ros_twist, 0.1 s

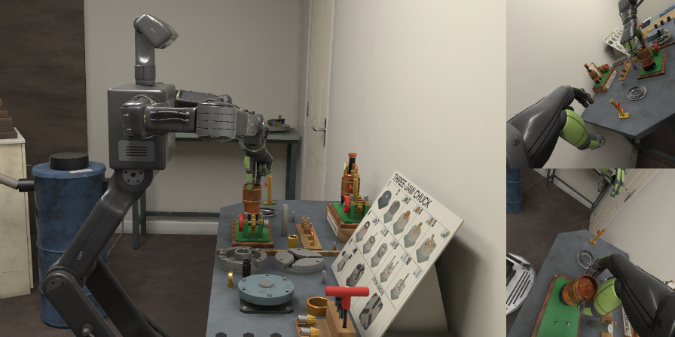R 361 -74 143, -2 -3 -100, 26 96 -3, 51, tips 15 10 124, 24 76 125, 7 77 125, -10 43 56, -22 42 51. L 363 332 201, 27 -31 -91, -61 67 -41, 67, tips 15 -6 124, 24 -88 125, 6 -88 125, -10 -40 66, -21 -39 60. Base. Camera 305 -1729 546, 3 98 -21, 100 -3 3

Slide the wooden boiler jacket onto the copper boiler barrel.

right_twist: {linear: {x: 0.011, y: -0.008, z: -0.084}, angular: {x: 0.00, y: 0.00, z: 0.00}}
right_gripper: {position: 0.037}
right_thumb: {thumb_x: 0.000, thumb_y: 0.000, thumb_z: 0.000}
right_index: {index_x: 0.000, index_y: 0.000, index_z: 0.000}
right_middle: {middle_x: 0.000, middle_y: 0.000, middle_z: 0.000}
right_ring: {ring_x: 0.000, ring_y: 0.000, ring_z: 0.000}
right_little: {little_x: 0.000, little_y: 0.000, little_z: 0.000}
left_twist: {linear: {x: 0.000, y: 0.000, z: 0.000}, angular: {x: 0.00, y: 0.00, z: 0.00}}
left_gripper: {position: 0.068}
left_thumb: {thumb_x: 0.000, thumb_y: 0.000, thumb_z: 0.000}
left_index: {index_x: 0.000, index_y: 0.000, index_z: 0.000}
left_middle: {middle_x: 0.000, middle_y: 0.000, middle_z: 0.000}
left_ring: {ring_x: 0.000, ring_y: 0.000, ring_z: 0.000}
left_little: {little_x: 0.000, little_y: 0.000, little_z: 0.000}
cmd_vel: {linear: {x: 0.000, y: 0.000}, angular: {z: 0.00}}
